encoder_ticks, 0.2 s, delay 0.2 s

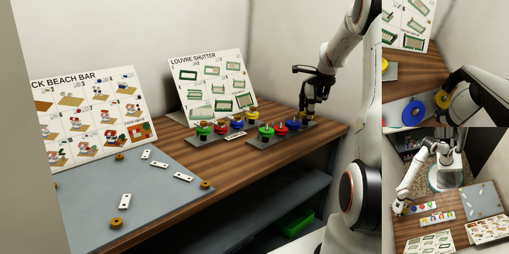R joints 41 30 88 -1 28 -16, 630 -452 888, 1 -1 -100, 80 -60 2, 62, tips 21 25 177, 34 108 178, 9 108 178, -14 57 94, -31 56 84. Torso joints 427. Base. Camera -155 471 1330, 81 -41 -41, -45 -89 -1
2514,2386,3053,2041,2367,1862,62,21,25,177,34,108,178,9,108,178,-14,57,94,-31,56,84,427,0,0,2048

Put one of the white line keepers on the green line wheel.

2514,2361,3028,2016,2425,1857,62,21,25,177,34,108,178,9,108,178,-14,57,94,-30,55,84,427,0,0,2048
